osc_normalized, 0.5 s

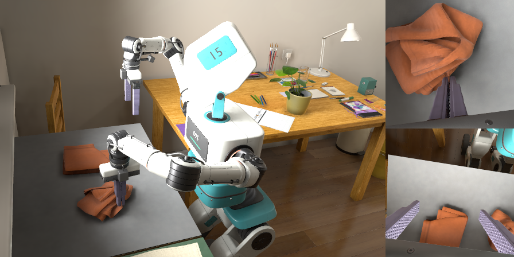R 319 -303 1036, 0 0 -100, 0 100 0, 128. L 449 53 829, 0 0 -100, -99 -11 0, 3. Base. Camera 670 1104 1739, -36 -80 -49, -92 37 8

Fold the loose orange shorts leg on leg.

[0.000, 0.000, 0.000, 0.000, 0.000, 0.000, -1.00, 0.015, 0.012, 0.346, -0.043, 0.099, 0.396, 1.00, 0.000, 0.000, 0.000]
